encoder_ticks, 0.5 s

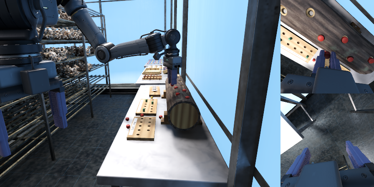R joints 90 41 -110 80 -71 3 130, 547 -304 232, 0 0 -100, 0 -100 0, 94. L joints 24 10 1 80 25 -105 21, 554 368 187, 1 5 -100, 76 -65 -2, 16. Torso joints 639. Base. Camera 860 -460 381, -49 83 -28, 86 50 -4
3071,2512,802,2961,1245,2084,3528,94,2322,2164,2055,2963,2330,850,2284,16,639,0,0,2048

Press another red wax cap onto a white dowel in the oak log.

3071,2512,802,2960,1244,2084,3527,94,2407,2202,2196,2800,2290,906,2210,0,639,0,0,2048
